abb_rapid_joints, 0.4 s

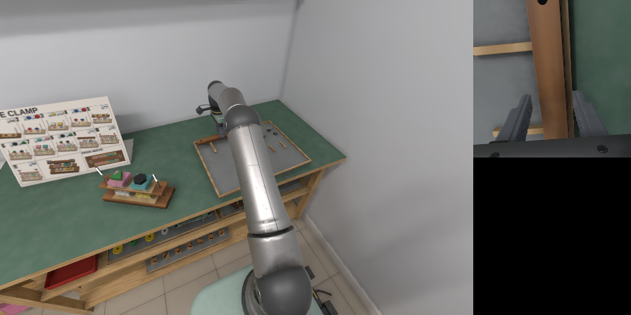R joints 10 57 4 50 -3 73 -99, 727 -99 812, 0 0 -100, 100 3 0, 46. Torso joints 379. Base. Camera 7 118 1393, 64 -28 -72, -39 -92 0
MoveAbsJ [9.7,57.2,3.7,49.9,-3.3,73.3,-98.7], vmax, fine, tool0;
g_MoveTo 45.9;
Set_torso [379.4];
Set_base [0.0,0.0,0.0];

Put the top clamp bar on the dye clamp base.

MoveAbsJ [9.7,58.0,3.7,51.0,-3.4,71.2,-98.6], vmax, fine, tool0;
Set_base [0.0,0.2,0.0];
